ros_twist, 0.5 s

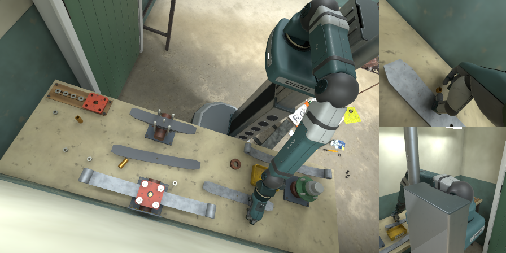R 0 659 7, 0 0 -100, -7 100 0, 15, tips 17 25 107, 17 68 108, 6 43 74. Base. Camera 442 742 866, -9 -41 -91, -95 -24 21

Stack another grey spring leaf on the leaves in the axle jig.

twist: {linear: {x: 0.105, y: -0.074, z: 0.047}, angular: {x: 0.00, y: 0.00, z: -0.17}}
gripper: {position: 0.031}
thumb: {thumb_x: -0.002, thumb_y: -0.014, thumb_z: 0.002}
index: {index_x: -0.001, index_y: 0.017, index_z: 0.000}
middle: {middle_x: 0.000, middle_y: 0.000, middle_z: 0.000}
cmd_vel: {linear: {x: 0.000, y: 0.000}, angular: {z: 0.000}}
